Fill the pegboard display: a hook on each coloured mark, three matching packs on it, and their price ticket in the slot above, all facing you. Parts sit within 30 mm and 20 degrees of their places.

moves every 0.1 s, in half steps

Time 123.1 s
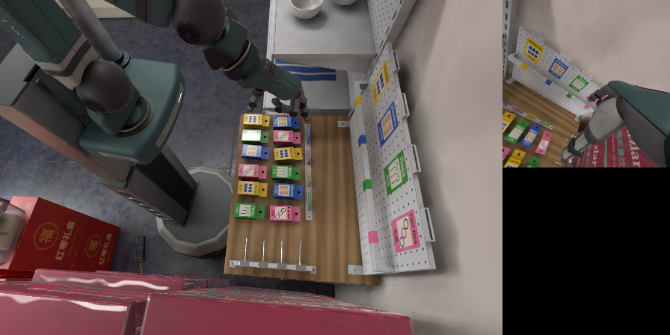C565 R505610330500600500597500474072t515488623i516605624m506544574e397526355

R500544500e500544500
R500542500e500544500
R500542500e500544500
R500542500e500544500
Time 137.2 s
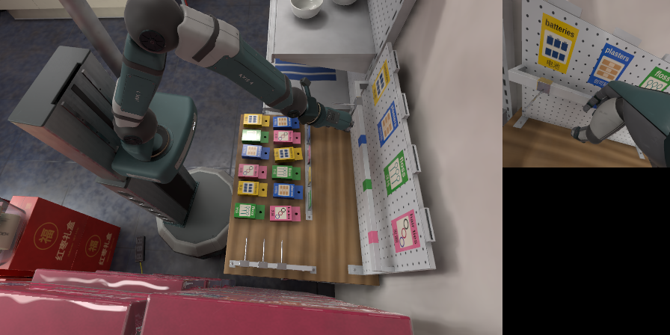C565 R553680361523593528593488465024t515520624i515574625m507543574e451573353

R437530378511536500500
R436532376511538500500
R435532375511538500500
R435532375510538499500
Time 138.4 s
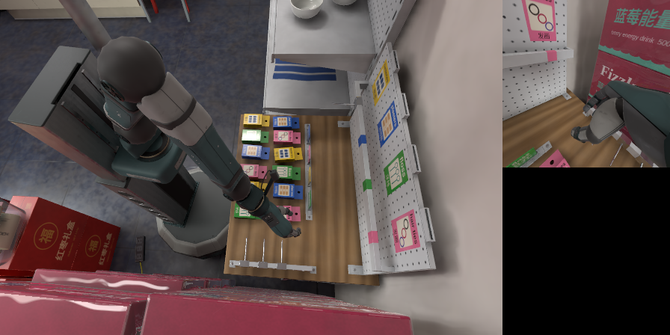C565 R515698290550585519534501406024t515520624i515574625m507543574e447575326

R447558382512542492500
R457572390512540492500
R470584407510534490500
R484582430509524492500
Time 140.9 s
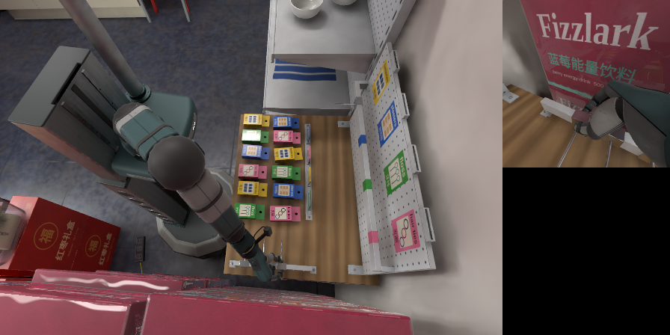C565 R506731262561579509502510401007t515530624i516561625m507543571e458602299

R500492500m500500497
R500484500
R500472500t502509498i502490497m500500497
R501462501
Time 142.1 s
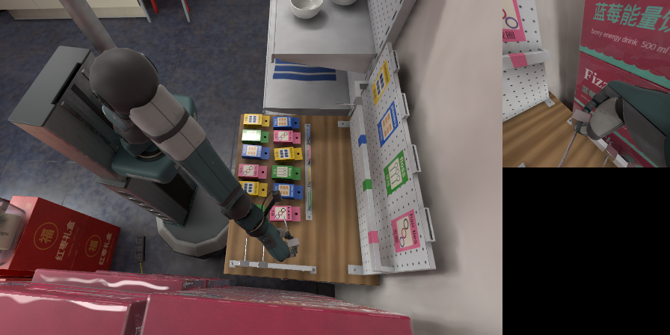C565 R516693279546587516533500405008t515530624i516560626m507544563e444575322

R569420605483448516500
R573432613483446514500
R578446618481446512500
R581456621481448509500
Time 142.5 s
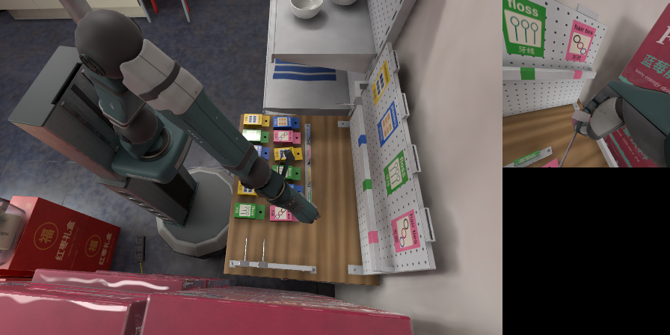C565 R527681297532593518561494421008t515530624i516560626m507545563e439569335

R581464624483448508500
R581468627483450505500
R581468627483450505500
R582470629483452502500
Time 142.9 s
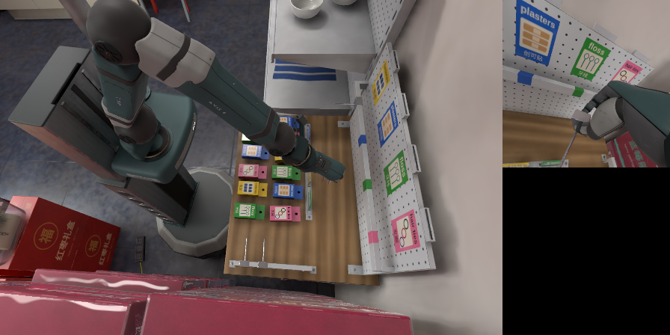C565 R544673324520597514587489453008t515530624i516560626m507545563e442569343

R582470629483452502500
R579472628483454502500
R580476620483458502500
R580486606486464502500
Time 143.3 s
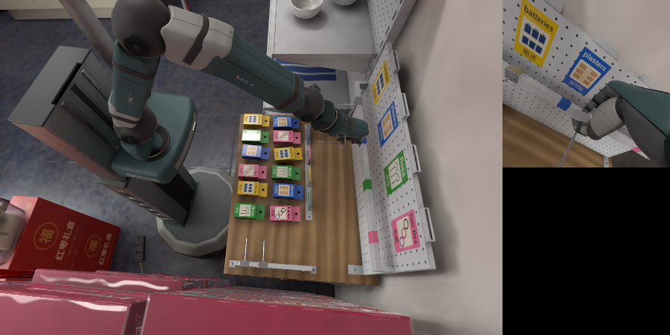C565 R560668348514599507598487483008t515530624i516560626m507545563e449571349

R571504567491476505500
R560520532497490506500
R544524508501498504500
R528518504500500503500
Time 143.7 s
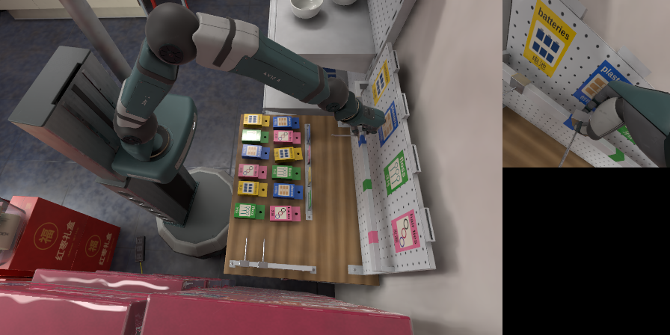C565 R571671353509599506599491490008t515530624i516560626m507545563e459578351

R513508502
R503504500500500500500
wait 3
R500498500
hold
hold
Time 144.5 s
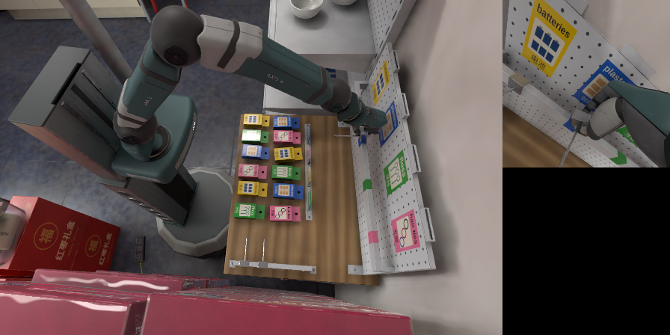C565 R572672354509599505599491491008t515530624i516560626m507545563e461579351

hold
R503504497
R504510496t502509498
R504512496
R503508497
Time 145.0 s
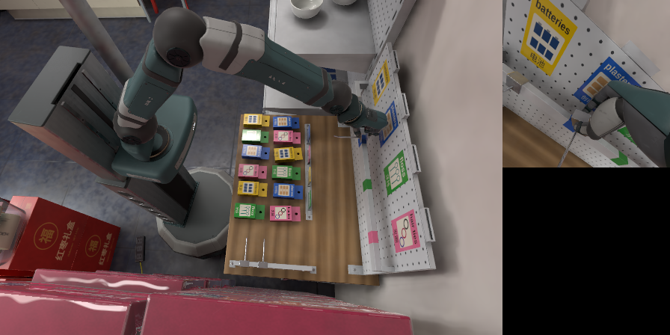C565 R572673353509599505599491491008t516530624i516560626m507545563e462580351

R504504499
R504502499
R504502499
R504502499
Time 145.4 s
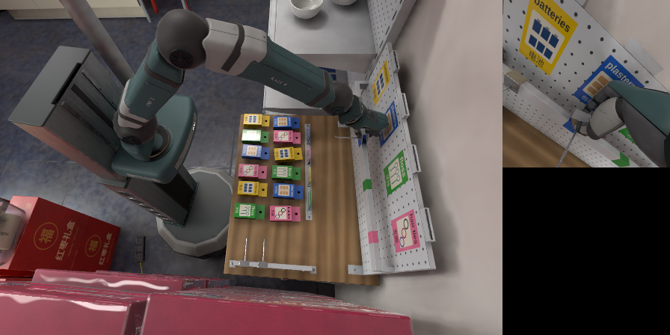C565 R573674353509599505599491490008t516530624i516560626m507545563e463581351

R506504500
R506508500
R506516500499500499500
R504522499
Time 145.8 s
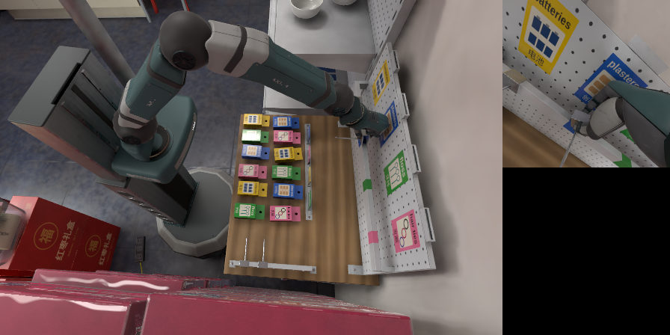C565 R574676353509599505599491491008t516529624i516560626m507544563e464582351

R504524499499498499500
R501522499499498496500
R500522500
R500520500499498496500
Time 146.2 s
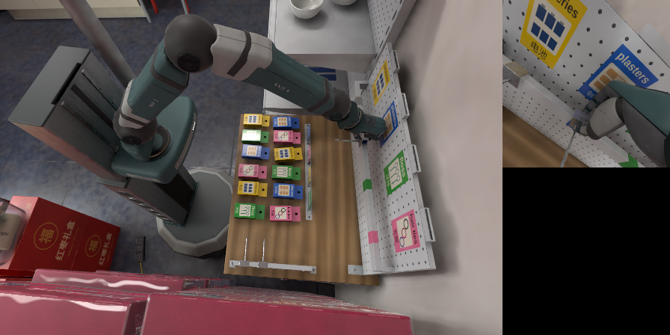C565 R574680353511599504599489492008t516530624i516560626m507544563e466584351

R501518499
R500514500
hold
R501508499
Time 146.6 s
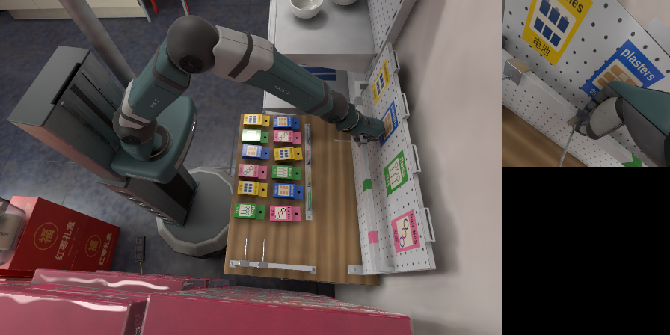C565 R574682353512599504599488492007t518530624i516560626m507544563e466584351

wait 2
R501506499t499505499i500496499
R499502499t500499500i500499500
R496496498500500497500t500498500i500502500
R496486498500500494500t500495500i500504500
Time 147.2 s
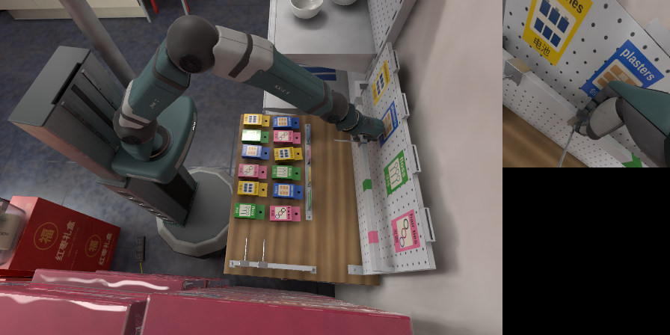C565 R574682353513599504599488492009t517529624i516561626m507544563e466584351

R492468500499500493500t500489500i500512499m500500502
R489456500t499492500i500514499m500497504
R493466501500500497500t498495500i499509500m499499509
Ri499503500m499500508
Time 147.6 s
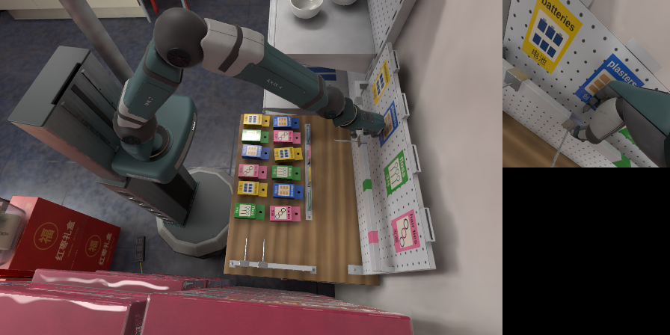C565 R573675353516599504598484492023t517520624i516574625m507542567e462580351

Rm500501506
Ri500499500m500501503
R496500496m500500502
R475496482501506499500
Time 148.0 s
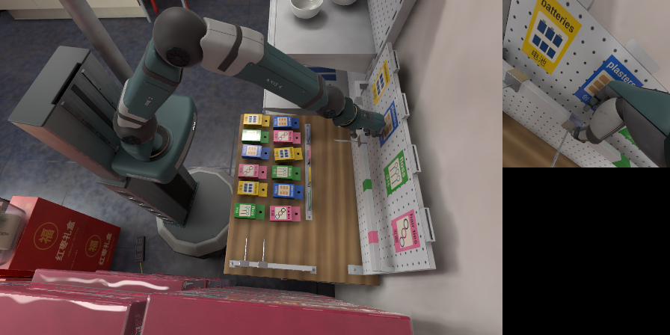C565 R573675353516599504598484492024t515520624i515574625m506544573e462580351

R449496466506512500500m500500501
R423502441508522500500
R408516422513528502500
R402530408516536502500
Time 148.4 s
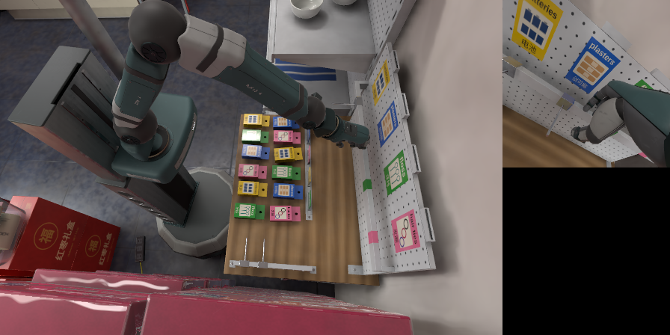C565 R559676342517598508596485478024t515520624i515574625m506543574e453574348

R401536401517540501500
R401538398517542501500
R401538398516542499500
R401538398516544499500
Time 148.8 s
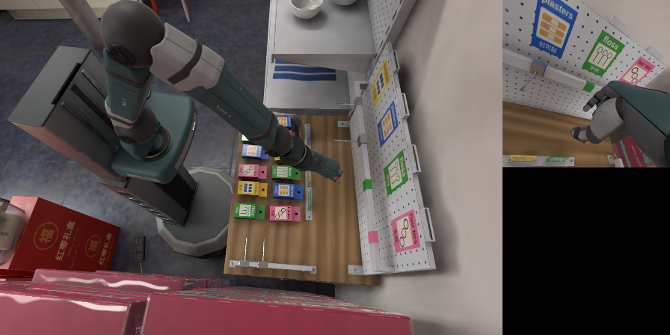C565 R539683323521597514586489450024t515520624i515574625m506543574e445570342

R400538396517546498500
R399538398516548496500
R397538396516548496500
R397538396514550495500
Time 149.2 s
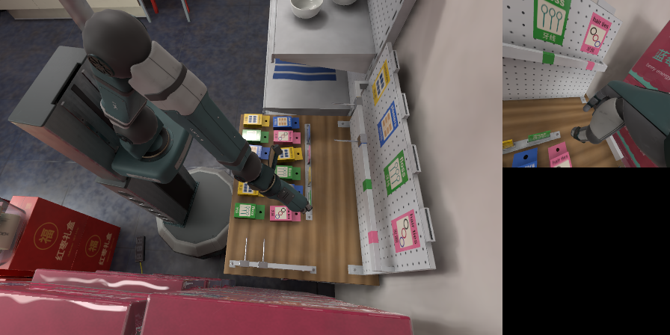C565 R519691304529594518565494424024t515520624i515574625m506543574e441570335

R399540395514552495500
R399544395514552495500
R401548395516554493500
R414560394516554491500
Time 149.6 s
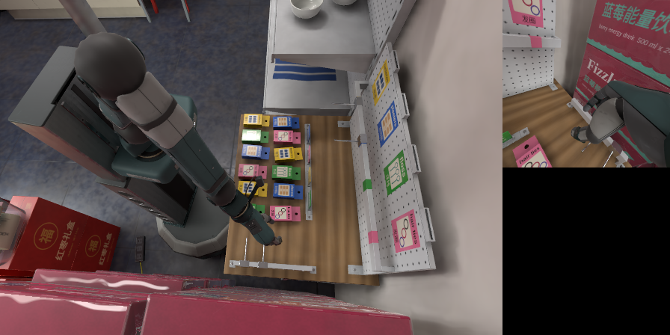C565 R500699284540590516533502406024t515520624i515574625m506543574e440572325

R431576397514550489500
R455588411514542489500
R475588427512534489500
R487570451506520495500
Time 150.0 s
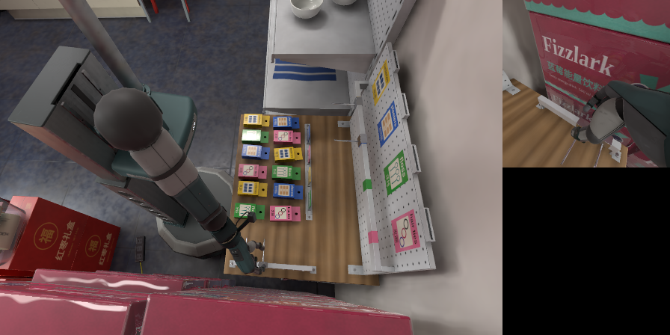C565 R492713269550586512507510401024t515520624i515574625m506543574e445584308

R492546474501508499500
R495520489
hold
hold
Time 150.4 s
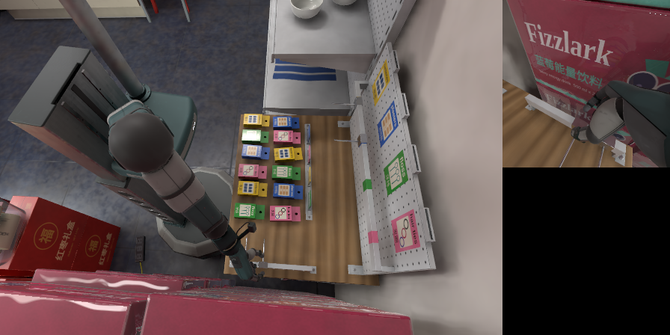C565 R491721264552585510501511401024t515520624i515574625m506543574e448589303

hold
R500518500t500505500i500495500
R500534500
R500540500t500505500i500495500
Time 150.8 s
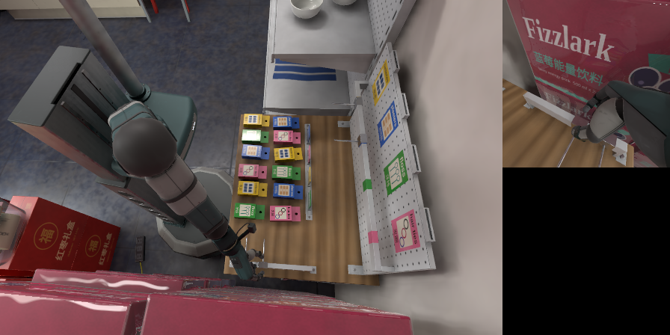C565 R491723264552585510501511401021t515522624i515572626m506543574e449592301

R500534500t500504500i500494500
R500524500t500504500i500495500
R500516500t500504500i500494500
R500508500t499504500i500494500
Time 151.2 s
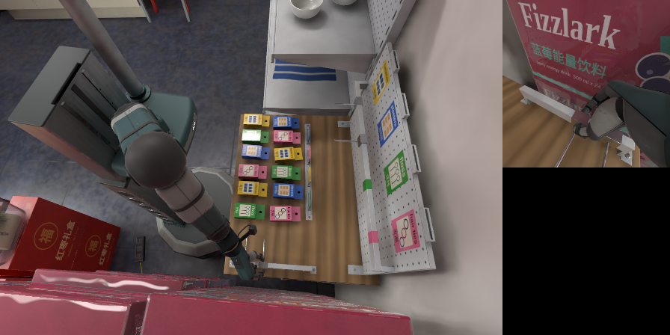C565 R491730264552585510501511401013t516527624i515565626m506543574e451597298

R500504500t499504500i500494500
Rt500504500i501494500
Rt500503499i500496499
Rt501507498i501493497m500500498
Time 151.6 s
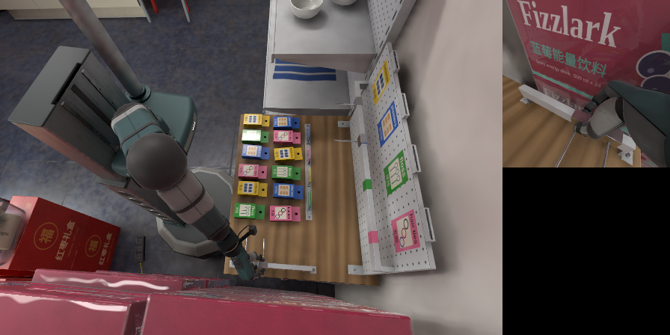C565 R491730264552585510501511401008t515529625i516561626m506543574e452597298

Rt501509497i501491496m500500497
hold
Rt501510497i502490497m500500497
R500492500m500500497
R500482500t501510498m500500497
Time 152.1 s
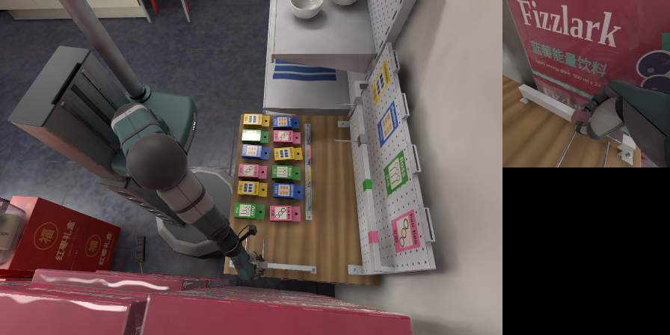C565 R491730264552585510501511401007t515530624i516561625m506544570e451597298

R499470501m500500497
R499462501
R501450501m500500497
R504440502
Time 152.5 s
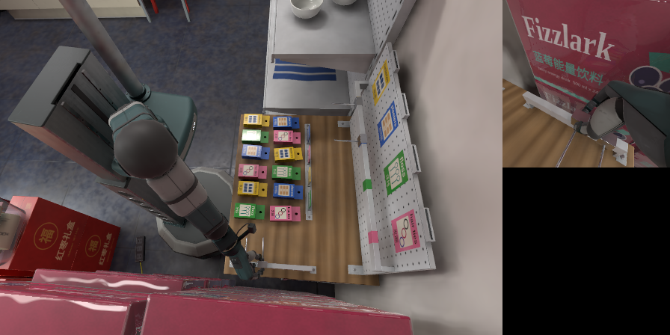C565 R491723264552585510501511401007t515530624i516561625m507544567e448590302

R511424506497492503500m500500497
R522410515493482507500
R541396532487466512500
R561390547482452519500m500501498
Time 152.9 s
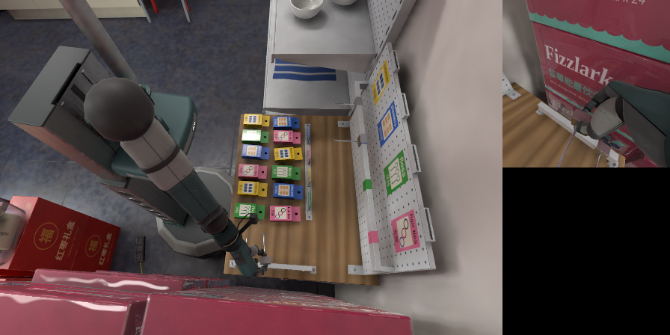C565 R493708266548587511509508401007t515530624i516561625m507544564e441577314

R576396558479444522500
R584408564478442521500
R593420569477442516500
R601432575477442513500
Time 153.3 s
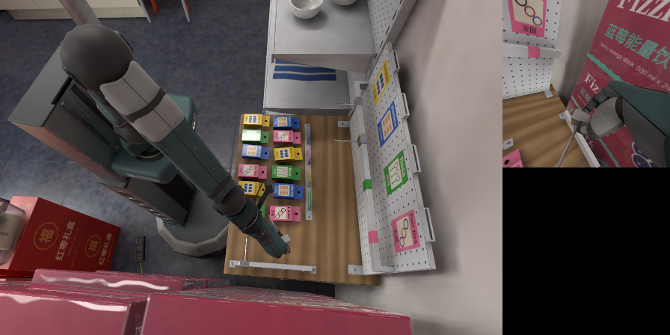C565 R510686279528595512550496414008t515530624i516561625m507545563e435569330

R608446583477442513500
R615454587477442511500
R616460591476442509500
R617464593477444508500
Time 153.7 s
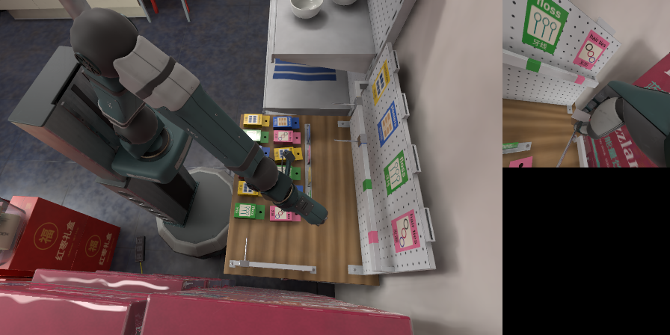C565 R528677292517598505578490438008t515530624i516561625m507545563e439568336

R616466591476446506500
R615468590476448506500
R612474584477454505500
R607484573481460504500
